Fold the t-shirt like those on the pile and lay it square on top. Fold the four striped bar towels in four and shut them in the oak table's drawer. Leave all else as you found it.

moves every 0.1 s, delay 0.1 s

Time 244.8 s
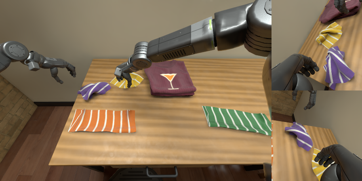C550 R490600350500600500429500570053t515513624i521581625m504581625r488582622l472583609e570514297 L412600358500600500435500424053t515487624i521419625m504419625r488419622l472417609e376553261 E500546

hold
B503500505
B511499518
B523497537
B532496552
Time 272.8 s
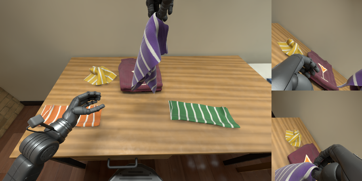C550 R519523333500600500452500588000t517543624i521559624m504553626r488551622l472553609e599495271 L467591314589517543544500410046t514483625i521423625m504423625r488422622l472420609e404615202 E500546

hold
hold
hold
hold
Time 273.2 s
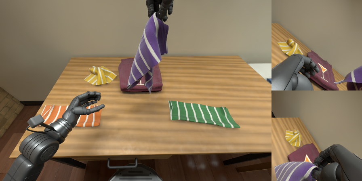C550 R519523333500600500452500588000t517543624i521559624m504553626r488551622l472553609e599495271 L467591314589517543544500410046t514483625i521423625m504423625r488422622l472420609e404615202 E500546

hold
hold
hold
hold
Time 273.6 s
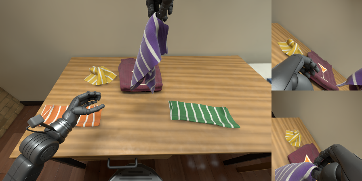C550 R519523333500600500452500588000t517543624i521559624m504553626r488551622l472553609e599495271 L467591314589517543544500410046t514483625i521423625m504423625r488422622l472420609e404615202 E500546

hold
hold
hold
hold
